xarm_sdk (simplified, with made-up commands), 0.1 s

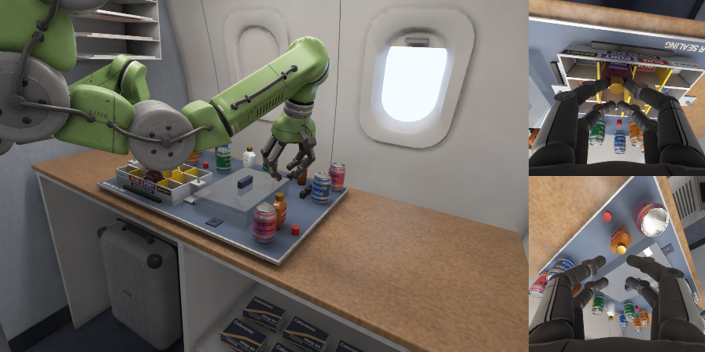R 454 -317 173, 15 20 -97, -80 60 0, 28, tips 18 -23 145, 18 21 145, -18 21 145, -18 -21 145. L 392 64 119, 27 2 -96, -9 100 0, 21, tips 18 18 147, 18 -19 146, -18 -8 145, -18 8 145. Base. Camera -151 -629 435, 79 48 -38, 54 -84 5
right.set_servo_cartesian([454.4, -317.4, 173.1, -179.8, 14.3, -126.9])
right.set_gripper_position(190)
right.move_thumb(18.2, -22.7, 145.4)
right.move_index(18.4, 21.5, 144.6)
right.move_middle(-18.4, 21.1, 144.7)
right.move_ring(-18.4, -21.3, 144.6)
left.set_servo_cartesian([392.0, 64.5, 119.3, -179.9, 15.7, -174.7])
left.set_gripper_position(140)
left.move_thumb(18.2, 18.2, 146.6)
left.move_index(18.4, -18.6, 146.2)
left.move_middle(-18.4, -8.4, 145.2)
left.move_ring(-18.4, 7.9, 145.4)
base.move(0.0, 0.0, 0.0)

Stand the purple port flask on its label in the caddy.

right.set_servo_cartesian([452.2, -312.1, 159.3, -180.4, 15.2, -127.1])
right.set_gripper_position(278)
right.move_thumb(18.2, -29.0, 147.1)
right.move_index(18.4, 28.8, 146.7)
right.move_middle(-18.4, 28.4, 146.7)
right.move_ring(-18.4, -28.7, 146.7)
left.set_servo_cartesian([395.2, 64.9, 134.7, -180.0, 15.7, -174.7])
left.set_gripper_position(284)
left.move_thumb(18.2, 31.2, 146.6)
left.move_index(18.4, -31.6, 146.2)
left.move_middle(-18.4, -28.3, 146.2)
left.move_ring(-18.4, 27.9, 146.4)
base.move(0.2, 0.0, 0.0)
